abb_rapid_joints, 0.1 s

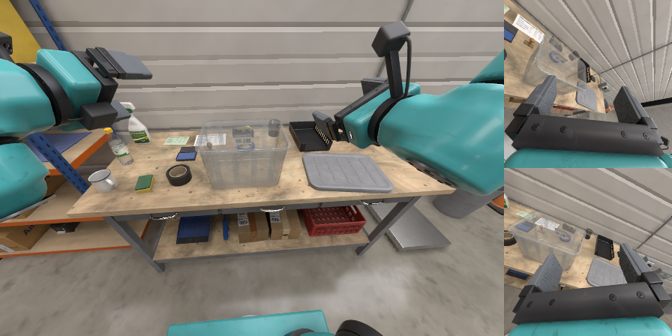R joints -32 -26 119 106 -30 27, 366 -209 1391, 98 11 -15, 17 -84 51, 94. L joints -32 -26 132 -81 14 -69, 384 190 1421, 91 -37 -20, -14 -71 70, 94. Camera 54 -6 1510, 76 -6 -65, -8 -100 0
T_ROB_R: MoveAbsJ [-31.9,-25.7,118.8,105.7,-29.8,26.6], vmax, fine, tool0;
T_ROB_R: g_MoveTo 94.0;
T_ROB_L: MoveAbsJ [-31.8,-25.7,132.2,-80.8,14.2,-69.1], vmax, fine, tool0;
T_ROB_L: g_MoveTo 94.0;

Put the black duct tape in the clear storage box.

T_ROB_L: MoveAbsJ [-30.0,-24.6,130.1,-69.0,12.5,-65.7], vmax, fine, tool0;
T_ROB_L: g_MoveTo 91.0;
